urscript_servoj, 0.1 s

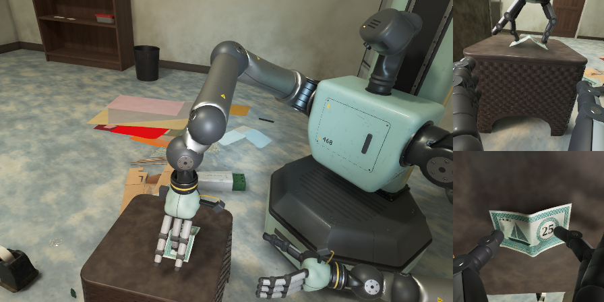R joints 116 7 -123 72 -71 32 109, 620 -74 297, 1 -1 -100, 72 69 0, 66, tips 0 -43 145, 23 101 130, 0 41 147, -23 103 129. L joints -9 54 -31 131 3 0 127, 475 83 267, 69 -72 -1, -72 -69 0, 126, tips 0 76 145, 23 -74 147, 0 -74 147, -23 -74 147. Torso joints 9. Camera 857 370 841, -53 -68 -51, -81 57 8
servoj([2.0187, 0.1231, -2.1384, 1.2537, -1.2331, 0.5629, 1.9097]) # right
rq_move(121) # right
set_thumb([0.000, -0.043, 0.145]) # right
set_index([0.023, 0.101, 0.130]) # right
set_middle([0.000, 0.041, 0.147]) # right
set_ring([-0.023, 0.103, 0.129]) # right
servoj([-0.1606, 0.9404, -0.5389, 2.2788, 0.0589, -0.0068, 2.2204]) # left
rq_move(0) # left
set_thumb([0.000, 0.076, 0.145]) # left
set_index([0.023, -0.074, 0.147]) # left
set_middle([0.000, -0.074, 0.147]) # left
set_ring([-0.023, -0.074, 0.147]) # left
set_torso([0.009])

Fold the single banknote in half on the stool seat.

servoj([2.0020, 0.1119, -2.1434, 1.2292, -1.2275, 0.5687, 1.9010]) # right
rq_move(120) # right
set_index([0.023, 0.103, 0.129]) # right
set_middle([0.000, 0.042, 0.147]) # right
set_ring([-0.023, 0.102, 0.129]) # right
